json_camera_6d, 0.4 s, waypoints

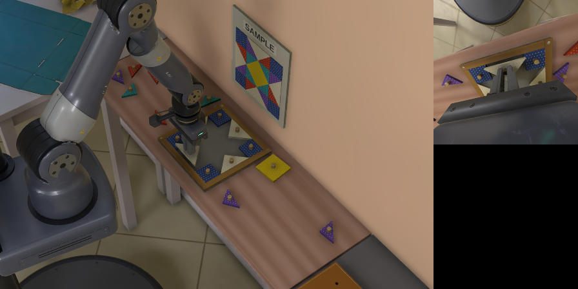R -72 8 1903, 1 65 76, -59 -61 53, 9. Base. Camera 1496, -1 -65 -76
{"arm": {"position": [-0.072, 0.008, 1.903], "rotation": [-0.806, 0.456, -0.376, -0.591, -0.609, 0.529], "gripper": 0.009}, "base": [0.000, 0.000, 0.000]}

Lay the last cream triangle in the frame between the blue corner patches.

{"arm": {"position": [-0.071, 0.020, 1.917], "rotation": [-0.806, 0.456, -0.377, -0.591, -0.603, 0.536], "gripper": 0.000}, "base": [0.000, 0.000, 0.000]}
